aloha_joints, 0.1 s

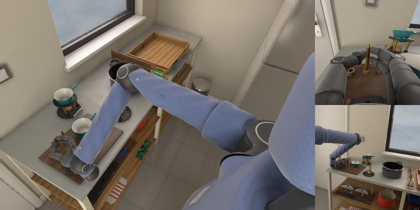R joints 84 10 -129 100 -61 -101 -80, 863 9 940, 100 0 -3, 0 -100 0, 5, tips 0 -13 176, 15 15 177, -15 15 177. Torso joints 787. Base. Camera 178 181 1825, 36 -59 -72, -80 -59 8
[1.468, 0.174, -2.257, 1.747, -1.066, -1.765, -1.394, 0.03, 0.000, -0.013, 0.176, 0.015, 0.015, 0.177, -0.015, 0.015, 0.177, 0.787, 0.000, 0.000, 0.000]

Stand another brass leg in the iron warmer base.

[1.479, 0.193, -2.230, 1.773, -1.069, -1.766, -1.421, 0.00, 0.000, 0.012, 0.162, 0.015, -0.005, 0.168, -0.015, -0.005, 0.169, 0.787, 0.000, 0.000, 0.000]
